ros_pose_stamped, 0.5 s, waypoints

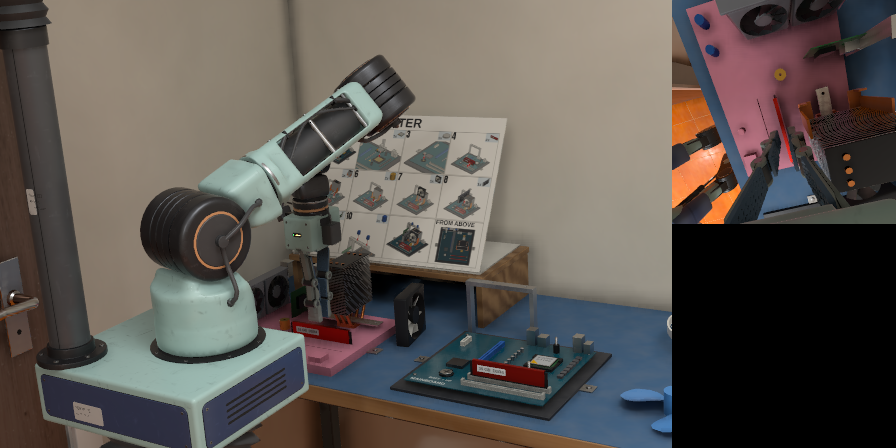R 547 197 61, 0 1 -100, 100 1 0, 15. Base. Camera -940 -894 726, 79 55 -27, 55 -83 -8
pose: {position: {x: 0.5470, y: 0.1974, z: 0.0607}, orientation: {x: -0.705, y: -0.709, z: -0.002, w: 0.002}}
gripper: {position: 0.0150}
base: {forward: 0.0000, left: 0.0000, turn_left: 0.000}

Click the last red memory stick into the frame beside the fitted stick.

pose: {position: {x: 0.5473, y: 0.1974, z: 0.0405}, orientation: {x: -0.705, y: -0.709, z: 0.001, w: -0.004}}
